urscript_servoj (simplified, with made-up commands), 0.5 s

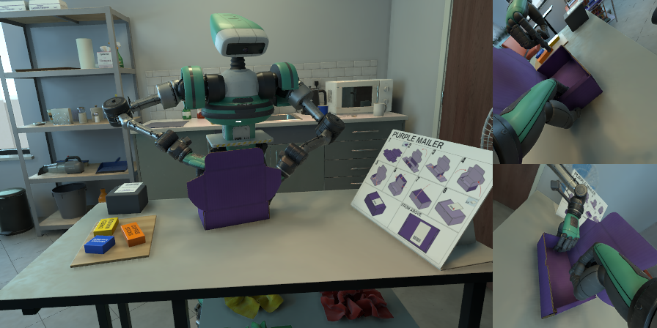R joints 11 79 -30 122 102 -31 -44, 398 -193 108, 13 23 -96, 49 83 27, 0, tips 24 47 82, 17 50 125, 6 44 79, -10 39 71, -23 38 63. L joints 51 27 -67 86 83 -58 -53, 429 -31 18, -1 -7 -100, 9 99 -7, 4, tips 16 -43 121, 19 -63 125, 4 -62 124, -12 -60 121, -27 -59 109. Torso joints 284. Base. Camera 1439 -339 456, -94 24 -25, 26 97 -5
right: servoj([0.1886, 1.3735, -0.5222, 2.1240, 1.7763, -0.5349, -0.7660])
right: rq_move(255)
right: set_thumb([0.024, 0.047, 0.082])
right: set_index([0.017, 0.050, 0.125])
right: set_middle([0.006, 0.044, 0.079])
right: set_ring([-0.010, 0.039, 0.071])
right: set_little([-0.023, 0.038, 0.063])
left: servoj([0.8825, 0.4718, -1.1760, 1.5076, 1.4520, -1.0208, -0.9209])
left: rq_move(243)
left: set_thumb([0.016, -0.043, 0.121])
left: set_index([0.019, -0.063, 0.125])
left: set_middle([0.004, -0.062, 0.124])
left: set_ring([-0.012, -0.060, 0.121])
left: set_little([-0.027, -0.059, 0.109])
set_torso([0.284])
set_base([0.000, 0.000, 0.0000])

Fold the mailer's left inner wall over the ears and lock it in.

right: servoj([0.1920, 1.2827, -0.6043, 2.2563, 1.2371, -0.4398, -0.2466])
right: set_thumb([0.021, 0.044, 0.080])
right: set_index([0.017, 0.047, 0.124])
right: set_middle([0.006, 0.044, 0.074])
right: set_ring([-0.010, 0.040, 0.067])
right: set_little([-0.022, 0.039, 0.060])
left: servoj([0.8821, 0.4722, -1.1758, 1.5084, 1.4517, -1.0198, -0.9205])
left: rq_move(255)
left: set_thumb([0.016, -0.064, 0.111])
left: set_index([0.020, -0.041, 0.116])
left: set_middle([0.005, -0.053, 0.120])
left: set_ring([-0.012, -0.058, 0.120])
left: set_little([-0.027, -0.058, 0.108])
set_base([0.000, 0.000, -0.0003])
